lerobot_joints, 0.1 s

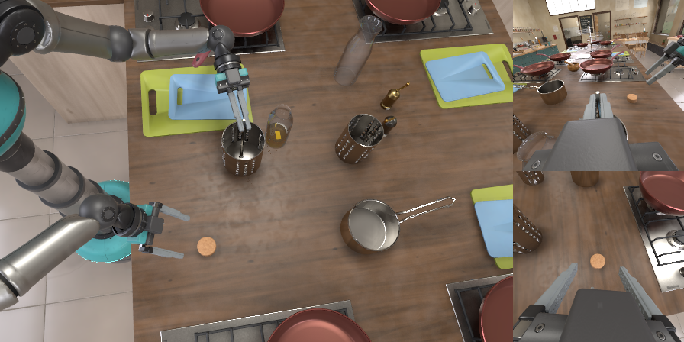R joints 85 14 -113 100 -138 53 -102, 451 93 148, 50 30 -81, 51 -86 -1, 80. L joints -5 35 38 86 102 -75 -73, 413 391 226, 78 -58 -26, -60 -80 0, 6. Torso joints 439. Camera 640 41 1014, -16 32 -93, 80 59 7
{"right_j1.pos": 84.5, "right_j2.pos": 13.5, "right_j3.pos": -113.0, "right_j4.pos": 99.7, "right_j5.pos": -138.2, "right_j6.pos": 53.0, "right_j7.pos": -101.6, "right_grip.pos": 100, "left_j1.pos": -5.3, "left_j2.pos": 35.1, "left_j3.pos": 37.6, "left_j4.pos": 85.6, "left_j5.pos": 101.9, "left_j6.pos": -74.8, "left_j7.pos": -72.6, "left_grip.pos": 8, "t1.pos": 439.1}

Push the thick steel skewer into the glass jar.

{"right_j1.pos": 84.5, "right_j2.pos": 13.5, "right_j3.pos": -113.0, "right_j4.pos": 99.7, "right_j5.pos": -138.2, "right_j6.pos": 53.0, "right_j7.pos": -101.6, "right_grip.pos": 100, "left_j1.pos": -5.5, "left_j2.pos": 38.0, "left_j3.pos": 39.3, "left_j4.pos": 90.8, "left_j5.pos": 102.3, "left_j6.pos": -75.0, "left_j7.pos": -65.3, "left_grip.pos": 0, "t1.pos": 439.2}
